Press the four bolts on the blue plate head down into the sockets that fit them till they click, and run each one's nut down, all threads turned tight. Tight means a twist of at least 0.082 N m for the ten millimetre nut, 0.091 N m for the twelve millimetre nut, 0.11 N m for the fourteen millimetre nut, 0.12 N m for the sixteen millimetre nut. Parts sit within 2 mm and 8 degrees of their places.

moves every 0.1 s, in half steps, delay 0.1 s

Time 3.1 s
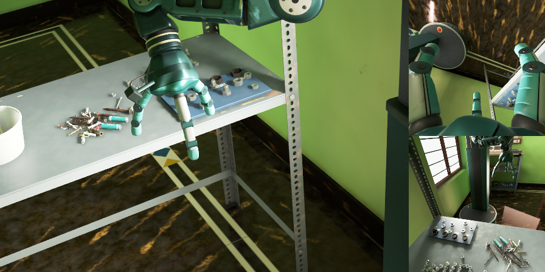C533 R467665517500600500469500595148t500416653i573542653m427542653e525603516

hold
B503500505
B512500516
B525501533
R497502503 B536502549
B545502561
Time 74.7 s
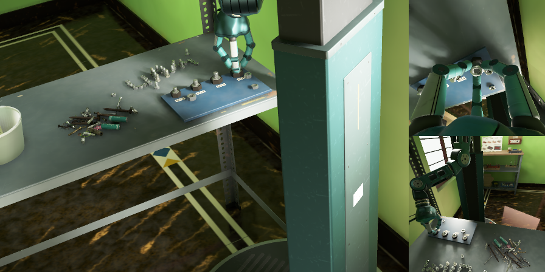C533 R495705657500600500578500437023t500480652i517510653m483510653e501628583

Rt500498500i501501499m498501499
R500502500t500497500i502501499m498501499
Ri503502500m497502500
Rt500498500
R500500500500496500500t500498500i503502500m497502500
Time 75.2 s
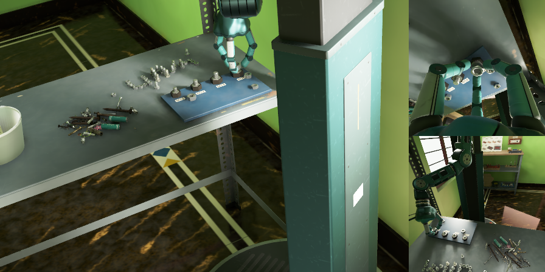C533 R495705657500600500575500434030t500476652i520512652m480512652e501628583

R500500500500462500500i502501500m498501500
R502500501500424500500
R501500502500398500500t500499500
R500500500500388500500
R500500500500384500500
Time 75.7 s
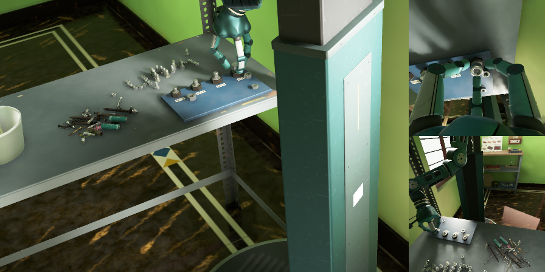C533 R495705657501600500600499494034t500475652i522513652m478513652e503625594

R500498500498384501500
R499498502498384501500
R499498502498384499500
R498500499500384500500
R498498499500382500500
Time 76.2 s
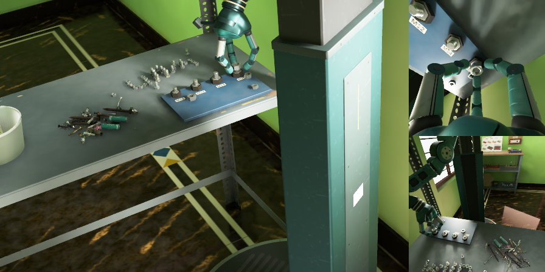C533 R495705657500600500555500583034t500474652i522513652m478513652e502615614

R498498499500384500500
R498498499498384499500
R498500499498384499500
R500500500500384500500
R500500500500384500500
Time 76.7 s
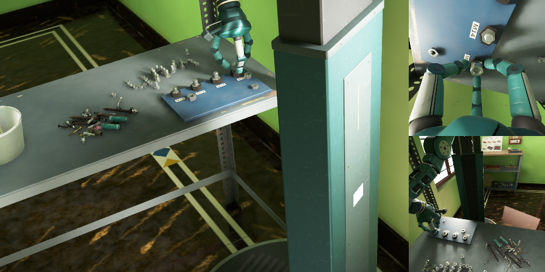C533 R495705657500600500455500589034t500474652i522513652m478513652e494613617

R499500498501384498500
R498500499501386498500
R501500498500386500500
R500500500500384500500
R501500498500384500500i499499500m501499500
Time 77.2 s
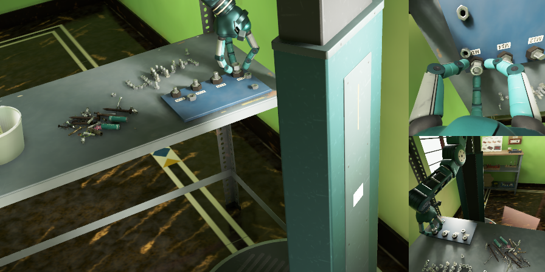C533 R495705657500600500400500507034t500474652i522513652m478513652e492623599

R501500498500388500500t500506500i494497500m506497500
R501500498500402500500t500509500i492495500m504498500
R501500498502462499500i496498500m504498500
R501500498502532501500t500504500i496498500m504498500
R500502500500582500500t500498500i500500501
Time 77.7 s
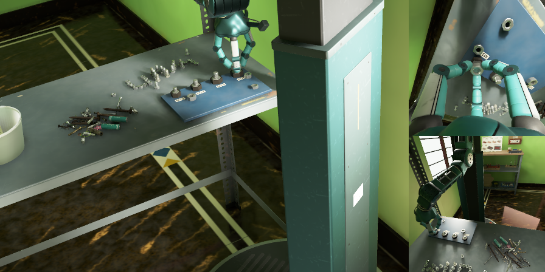C533 R495705657500600500409500458023t500481652i517510652m482510652e494627588

R499502502500606500500t500502499i497498499m502499499
R500502500500614500500t500506497i493496496m506496496
R500500500500616500500t500511496i488493493m510494494
R500498500498616499500i487492493m511494494
R500498500498618499500i488493494
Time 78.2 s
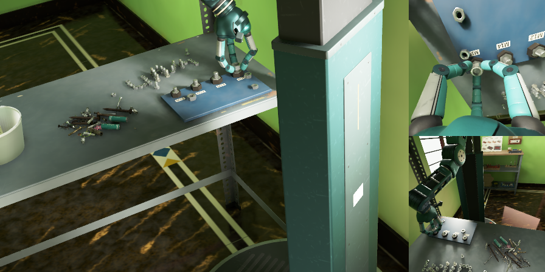C533 R495706657500600500415500553020t500482652i516509652m484510652e491618608

R500498500500616500500
R502498501500616500500
R502498501499616502500i489493494
R502498501500616500500
R502498501500616500500
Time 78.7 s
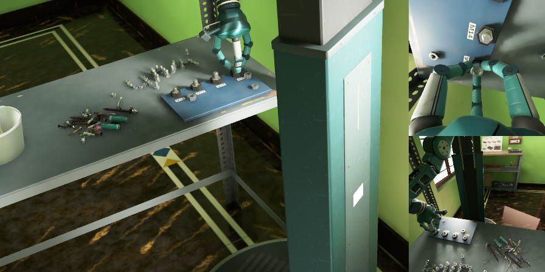C533 R495706657500600500503500600020t500482652i516509652m484510652e497611620

R502498501500616500500
R502498501502616501500
R502500501502616501500
R502500499502616501500
R502498499502616499500
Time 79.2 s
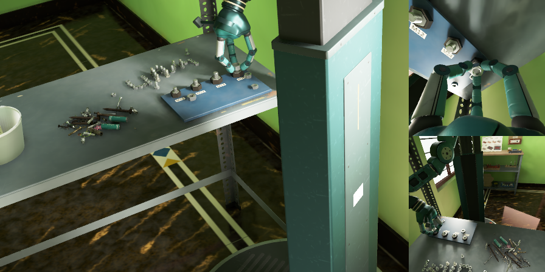C533 R495706657500600499588501548020t500482652i516509652m484509652e504619607

R502498499502616499500
R501500498502616499500
R501500498502618499500
R501498498502616499500i489492494m510494495
R501498498502612499500i489492494
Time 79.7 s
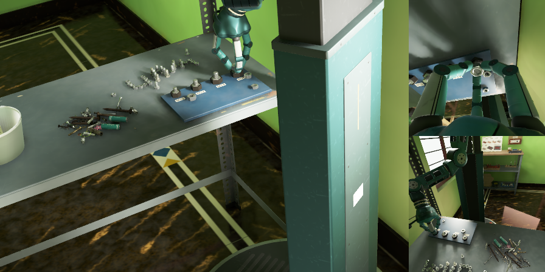C533 R495706657500600499586500449020t500482652i516509652m484509652e502627587

R501500498502606499500i489492494m509494496
R501500496503596497500t500504498i495496497m504497498
R501498496501586496500t500499500i501500500m499500500
R501498498502540499500
R501500498502476499500t500499500i501501500m498501500
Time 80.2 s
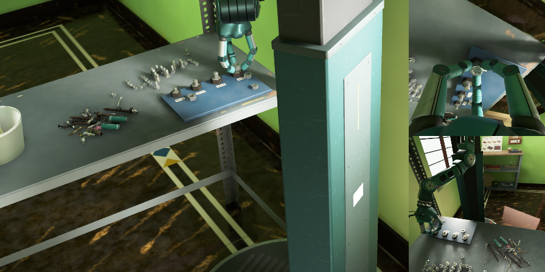C533 R495706657499600499528499404023t500480652i517510652m483510652e499629577

R501500498502432499500t500498500i501501500m498501500
R500500500501408498500t500497500i503502500m497502500
R501498502500396500500t500494499i505503500m496502500
R501498502500388500500t500494499
R501498502502384501500t500497500
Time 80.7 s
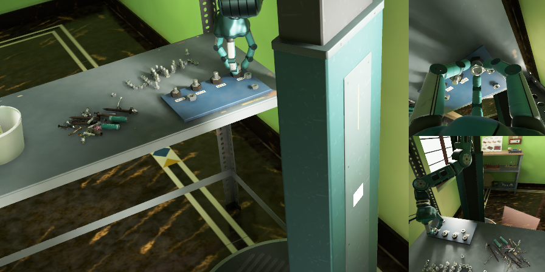C533 R495706657501600499588499453033t500474652i521512652m479512652e502627587

R499500502500384500500
R501500502500384500500m499501501
R499500502498384499500
R500498500498384501500
R500498500498384501500
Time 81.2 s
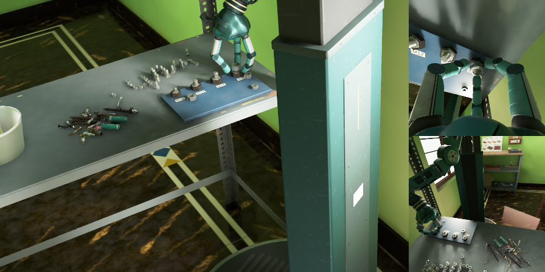C533 R495706657500600500585499553036t500473652i522513652m477513653e504619607

R500498500500384500500
R498498499500384500500
R498500499498384499500
R498500501498384499500
R498500501500384500500
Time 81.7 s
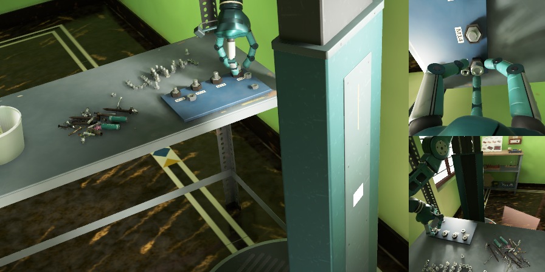C533 R495706657500600500497500600036t500473652i522513652m477513653e497610621

R498500499500384500500
R501500498500384500500
R501498498500384500500
R501500498501384498500
R499500498501384498500
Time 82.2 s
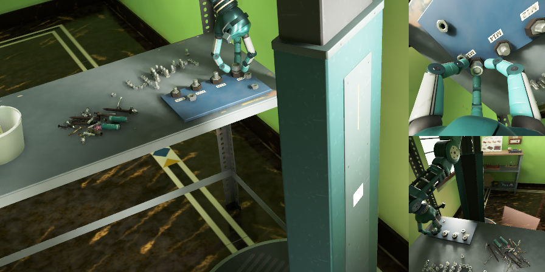C533 R495706657500600500412500547036t500473652i522513652m477513653e491619607

R499500498500386500500
R501500498500384500500
R501500498502384501500t500502500i498499500m502499500
R501500498502388501500t500508500i496498500m505497500
R502500499500398500500
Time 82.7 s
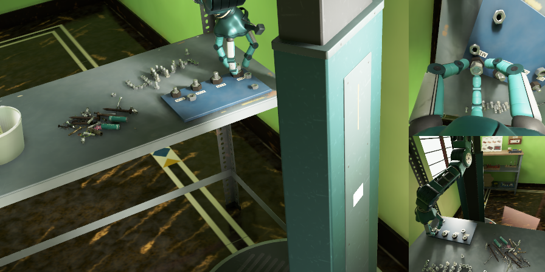C533 R495705657500600500414500449032t500476652i521512652m479512653e494627587

R502500501501434498500t500505500i496498500m505497500
R500500500502472501500t500499500i496498500m505497500
Rt500499500i496498500m501499500
Rt500502499i498499499m503498498
Rt500507498i495497497m507496496
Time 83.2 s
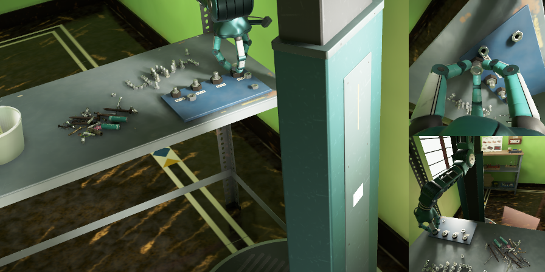C533 R495705657500600500433500426022t500480652i516509652m483510652e496628582

Rt500510496i491495495m511494494
Ri491495495
R500500500500522500500i491495495m511494494
R500500500500558500500
R500500500498590499500t500508497m511494495
R500500500498608499500i491495496
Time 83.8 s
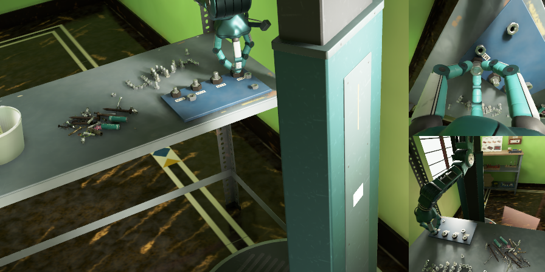C533 R495706657500600500411500454020t500482652i515509651m484509652e494627588

R500500500500614500500t500509496m512493494
R500500500500616500500i490495495
R500500500498616499500
R499500502498616499500
R499500502498616499500
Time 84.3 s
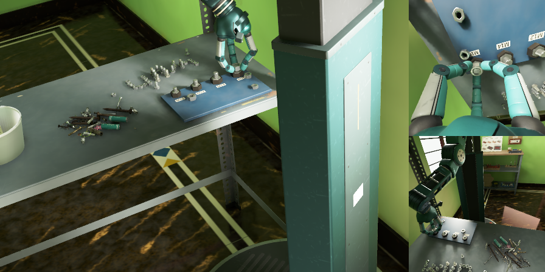C533 R495706657500600500415500553020t500482652i516509651m484509652e491618608

R500500500500616500500
R502500501500616500500
R502500501500616500500
R502500501500616500500
R502500501500616500500
